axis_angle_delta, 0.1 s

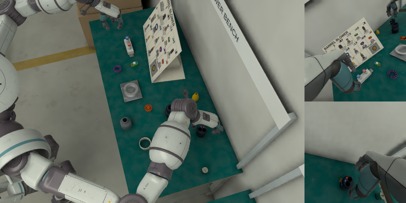R 823 -519 91, 0 -1 -100, 68 -73 0, 73, tips 21 11 153, 30 104 155, 6 105 154. L 811 197 194, -1 0 -100, -80 60 1, 23, tips 21 -28 153, 22 -88 155, 9 -54 93. Base. Camera 330 -762 1340, 28 36 -89, 78 -63 -2

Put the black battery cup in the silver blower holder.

right position: 0.1 0.3 -0.7; gripper: 7.1; thumb: 0.0 0.2 0.0; index: 0.0 -0.1 0.0; middle: 0.0 -0.2 0.0
left position: 0.0 0.0 0.0; gripper: 2.3; thumb: 0.0 0.0 0.0; index: 0.0 0.0 0.0; middle: 0.0 0.0 0.0
base: 0.0 0.0 0.0
